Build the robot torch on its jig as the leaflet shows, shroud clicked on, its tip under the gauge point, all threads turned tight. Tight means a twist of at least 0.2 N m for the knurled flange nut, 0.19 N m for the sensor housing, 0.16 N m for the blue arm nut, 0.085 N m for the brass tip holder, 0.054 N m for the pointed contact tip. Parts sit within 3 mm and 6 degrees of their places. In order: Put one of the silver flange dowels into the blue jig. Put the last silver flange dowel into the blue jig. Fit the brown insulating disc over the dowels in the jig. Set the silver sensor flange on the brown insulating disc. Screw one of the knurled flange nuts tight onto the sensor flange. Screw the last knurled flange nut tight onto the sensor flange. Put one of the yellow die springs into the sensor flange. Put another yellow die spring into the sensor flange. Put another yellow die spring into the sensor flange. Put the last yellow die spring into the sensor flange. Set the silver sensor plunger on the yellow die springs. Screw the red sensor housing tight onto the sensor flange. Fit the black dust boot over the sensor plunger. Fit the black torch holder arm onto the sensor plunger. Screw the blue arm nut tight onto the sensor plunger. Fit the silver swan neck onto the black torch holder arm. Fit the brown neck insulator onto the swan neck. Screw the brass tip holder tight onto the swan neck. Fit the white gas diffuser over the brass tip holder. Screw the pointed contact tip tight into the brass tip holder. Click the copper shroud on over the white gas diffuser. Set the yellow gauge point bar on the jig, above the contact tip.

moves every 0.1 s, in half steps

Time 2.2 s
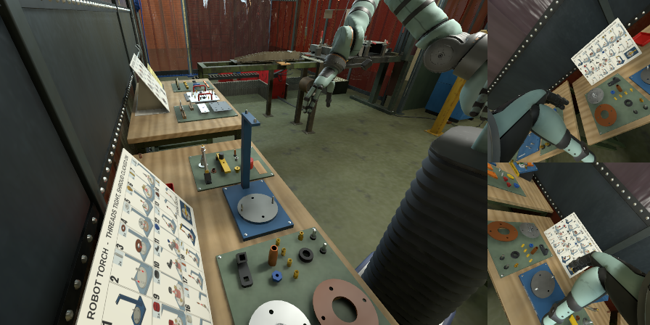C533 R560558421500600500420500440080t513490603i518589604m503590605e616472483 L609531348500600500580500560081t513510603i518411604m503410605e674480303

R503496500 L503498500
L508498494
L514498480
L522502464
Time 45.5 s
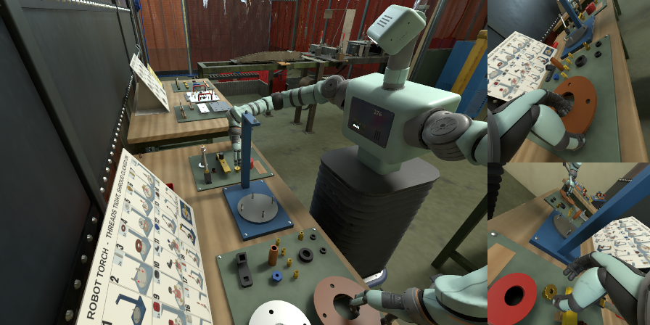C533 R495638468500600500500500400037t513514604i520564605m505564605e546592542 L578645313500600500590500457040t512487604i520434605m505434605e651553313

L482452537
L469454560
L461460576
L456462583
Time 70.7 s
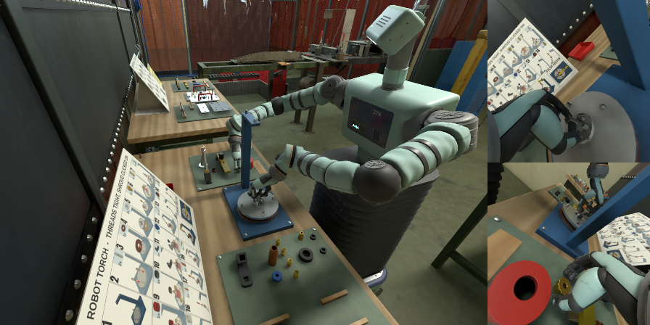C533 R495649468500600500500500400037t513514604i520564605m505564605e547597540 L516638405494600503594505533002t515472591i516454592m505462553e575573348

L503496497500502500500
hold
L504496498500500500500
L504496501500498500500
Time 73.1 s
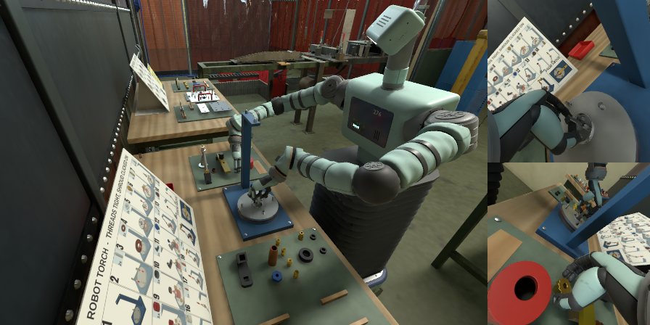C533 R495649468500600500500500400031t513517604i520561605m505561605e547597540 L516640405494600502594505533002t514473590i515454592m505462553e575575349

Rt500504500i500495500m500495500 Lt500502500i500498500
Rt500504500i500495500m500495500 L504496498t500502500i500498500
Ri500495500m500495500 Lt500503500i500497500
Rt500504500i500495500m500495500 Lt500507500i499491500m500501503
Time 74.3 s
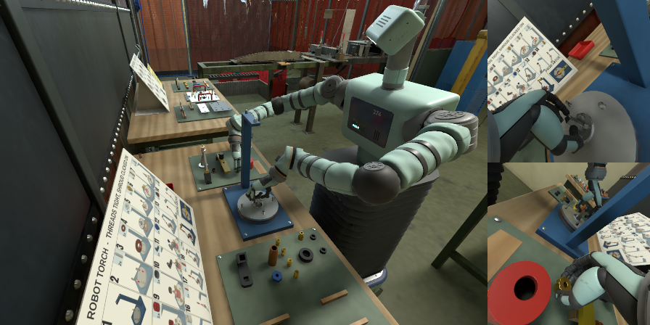C533 R495648468500600500500500400018t513523604i520554605m505554605e547597540 L516640405494600502594505533012t514478590i514444591m505464562e576575348

R501484498 L503496500
R505474497 L503490500
R516458493500506500500 L503474500
R534446487500514500500t502514497m500493498 L505462491
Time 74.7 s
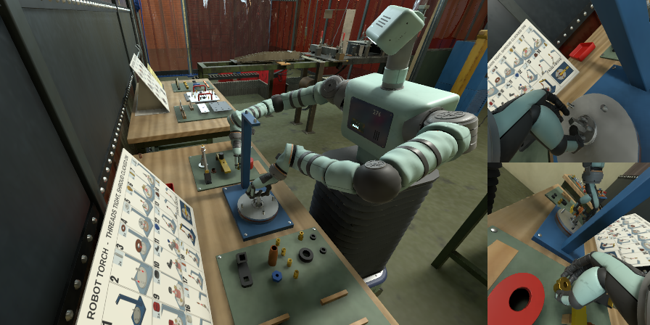C533 R496643468500600500498500400018t513523604i520554605m505554605e547595541 L516637405494600502594505533012t514478590i514444591m505463562e575573348

R557442477500524500500t502516496i498491498 L514460470501498498500
R572444466500532500500t502518495i498490497m500492497 L524466445500494497500
R577448457500534500500t502518494 L535484420500492497500
R570456449498536499500 L540498404500490497500e552484437
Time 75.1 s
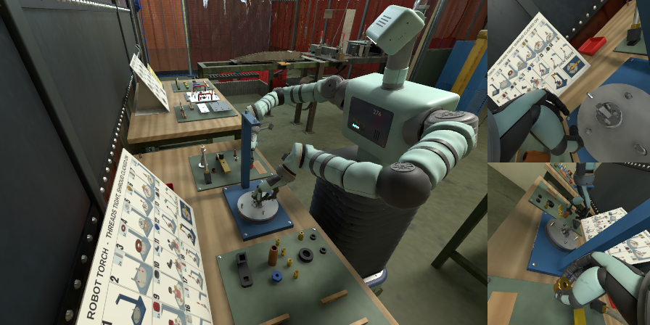C533 R512631460499600501472501404018t513523604i520554605m505553605e549587548 L521632391495600502593504537012t514478590i514444591m505463562e582568338

R559466440498536499500 L541502399498488496500e558482439
R550478432500536497500 L541504399499490494500e563486443
R541488425500538497500 L543502401499490494500e566488448
R530494419498536499500 L542502405498490496500e562484455
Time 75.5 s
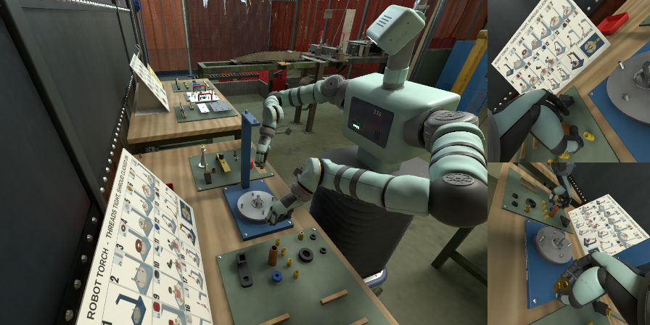C533 R522627444500600501446501416017t513523604i520554605m505553605e543590539 L531633368498600501589501545012t514478590i514444591m505463562e596565325

R516496417499536502500 L535500413498490496500e558484464
R501498420500538500500 L530502429498492496500
R485500423500538500500 L522500448498494499500
R470504426499536502500 L515498469498496499500
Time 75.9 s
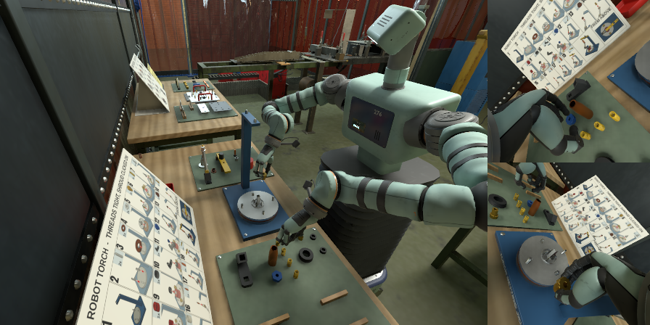C533 R522628428500600501427501431017t513523604i520554605m505553605e536596518 L536633355499600501587500549012t514478590i514444591m505463562e608562318

R457504429499536502500 L509498486
R450506428498538499500
R447506428498538499500
R449506433499534502500
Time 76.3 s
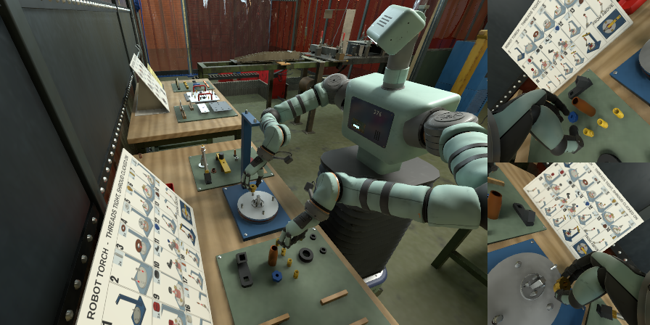C533 R509630409501600501409501458017t513523604i520554605m505553605e533597496 L537634353500600500587500550012t514478590i514444591m505463562e609562318

R456504440499532502500
R464508455499526502500
R476516473499516502500
R487518487499508502500
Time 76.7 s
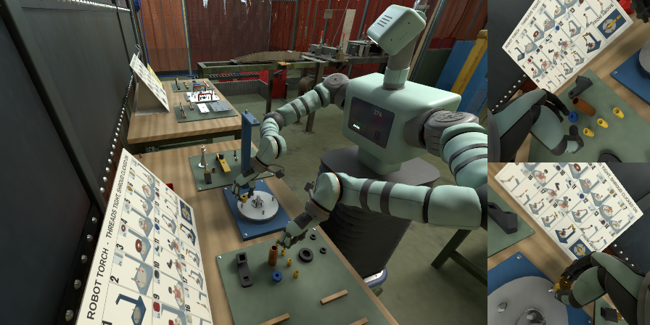C533 R503633400500600501404500473017t513523604i520554605m505553605e535596481 L537634353500600500587500550012t514478590i514444591m505463562e609562318

R496510499499504502500
hold
Rt501517494
hold
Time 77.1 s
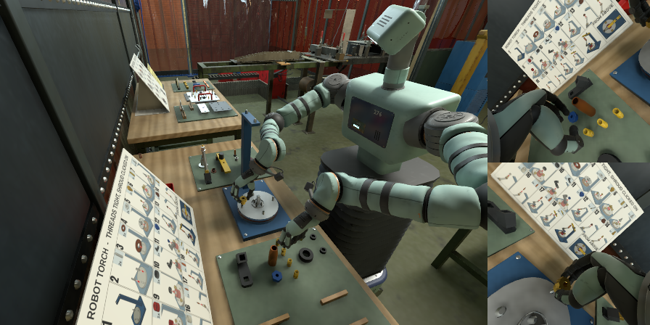C533 R502634400500600500403500474017t513523604i520554605m505553605e536596480 L537634353500600500587500550012t514478590i514444591m505463562e609562318

hold
hold
L500496503
L501496506
L501496506
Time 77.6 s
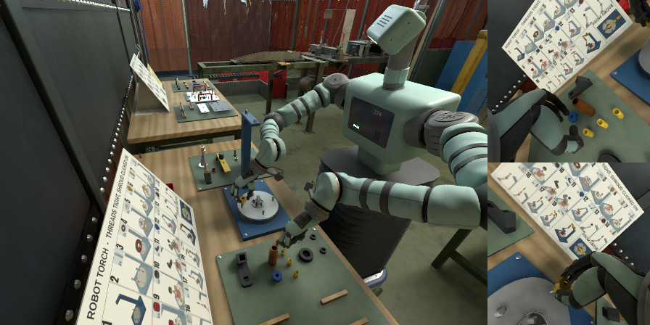C533 R502634400500600500403500474017t513523604i520554605m505553605e536596480 L537634353500600500587500550012t514478590i514444591m505463562e609562318

hold
hold
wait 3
R499498504
R498500506501500498500
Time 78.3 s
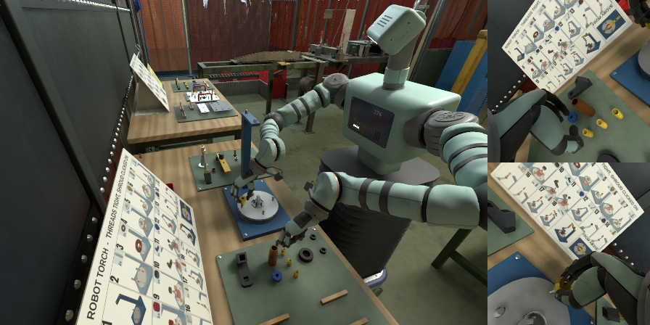C533 R502634400500600500403500474017t513523604i520554605m505553605e536596481 L537633353500600500587500550012t514478590i514444591m505463562e609562318

R498502506
R499504504
R500506503
R500506503
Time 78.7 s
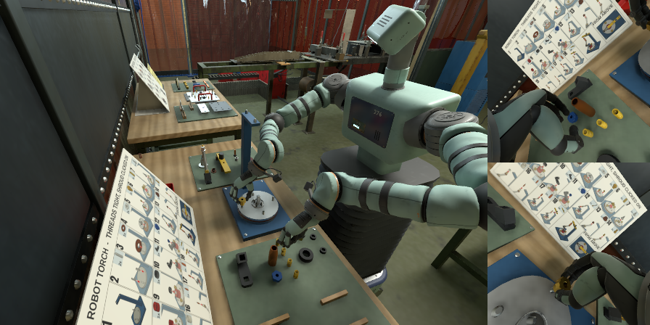C533 R501635400500600501403501474017t513523604i520554605m505553605e536597481 L537633353500600500587500550012t514478590i514444591m505463562e609562318

R503506503
R503506503
R502506501
R502506501
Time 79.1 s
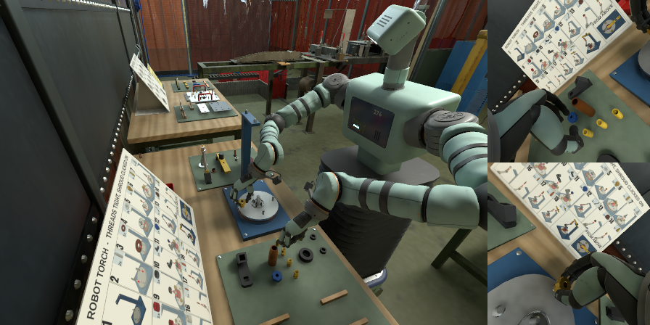C533 R501638400500600501403501474017t513523604i520554605m505553605e536598481 L537634353500600500587500550012t514478590i514444591m505463562e609562318

R503504503t500517495i499489497
hold
hold
hold
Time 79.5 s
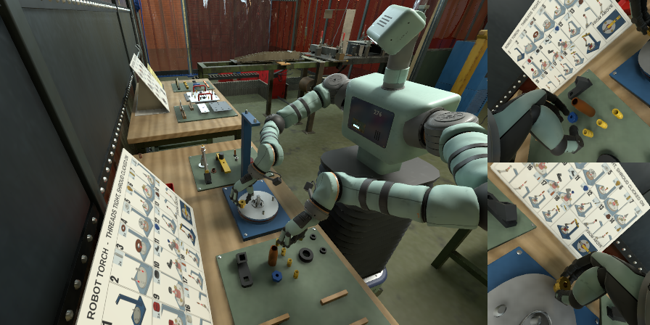C533 R501639400500600501403500474017t512523604i520554606m505553605e536598481 L537634353500600500587500550012t514478590i514444591m505463562e609562318

hold
hold
R496494486497500510500t500509498i499494499m500496499
R489490473492500522500t501500500i500499500m500499500
R478488477491500526500t503502499i500504500m500502500
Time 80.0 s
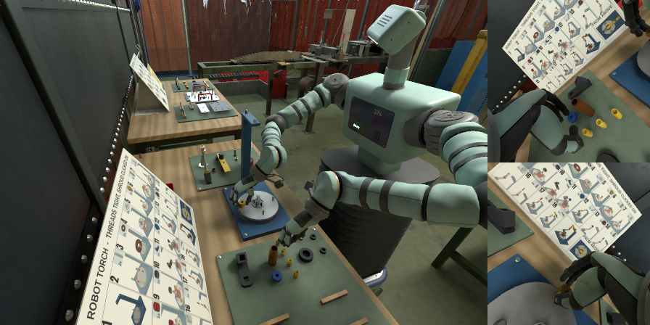C533 R500638397490599497404490474021t512517605i520550605m505552605e537598479 L537633354500600500587500550012t514478590i514444591m505463562e609562318

R469492490493500525500t502503499i501507501m500504500
R469494503496500517500t499504499i500505500m500504500
R472496516t497502499i500504500m500504500
R480496528t496496500i500509500m500508501
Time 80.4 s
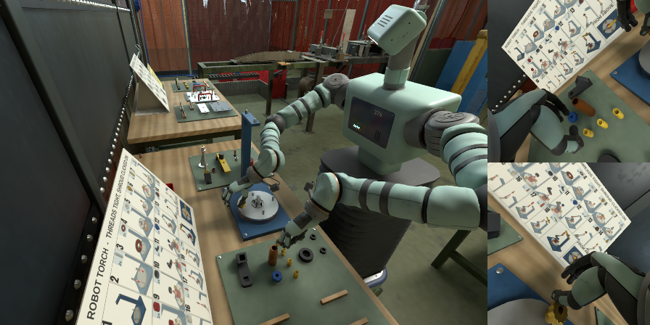C533 R493637396481598495405480475023t517521604i520557605m505557605e537598479 L537634353500600500587500550012t514478590i514444591m505463562e609562318

R491496534499500502500t494493500m500507500
R505498532t492489501i500505500
R516500528t492487501
R526500516t494485501m501501500
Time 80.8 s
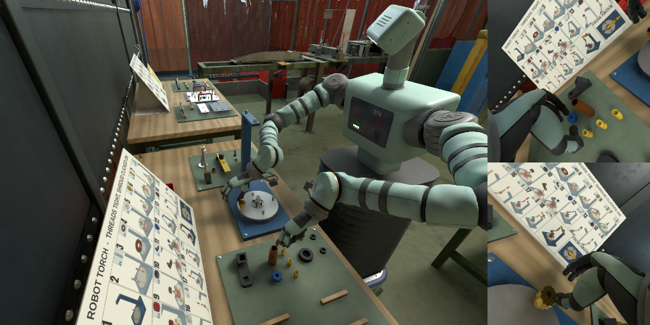C533 R494637402480598495405479475030t511520604i520564606m505563605e536599485 L536633353500600500587500550012t514478590i514444591m505463562e609562318

R530498504t498486500e500504503
R526498493t501496500
R518498484t503504500
R508496478t504506500
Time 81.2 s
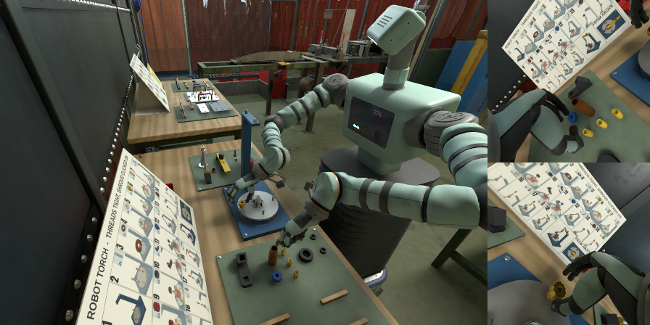C533 R499637400480598495405479475040t510510604i520563605m506563605e537600484 L537633353500600500587500550012t514478590i514444591m505463562e609562318

R498496477t503506500
R487496481
R479496488t502506500
R473498501t502509500
